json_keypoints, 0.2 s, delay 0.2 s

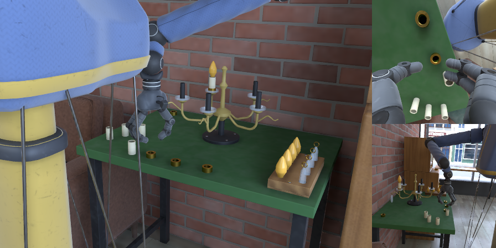R 406 11 65, 0 0 -100, -92 40 0, 49, tips 0 -37 164, 15 34 160, -15 34 160. Base. Camera -544 -728 520, 80 51 -32, 54 -84 2
{"arm": {"points": [406.4, 11.1, 184.7, 437.5, -2.9, 64.6, 374.4, 24.8, 64.8], "thumb": [0.0, -37.3, 164.0], "index": [15.2, 34.1, 159.9], "middle": [-15.2, 34.1, 159.9]}, "base": [0.0, 0.0, 0.000]}

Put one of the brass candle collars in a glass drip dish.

{"arm": {"points": [398.5, 11.1, 166.5, 429.6, -2.1, 46.4, 366.4, 24.3, 46.6], "thumb": [0.0, -36.2, 158.3], "index": [15.2, 35.4, 160.2], "middle": [-15.2, 35.3, 160.1]}, "base": [-0.2, 0.2, 0.000]}
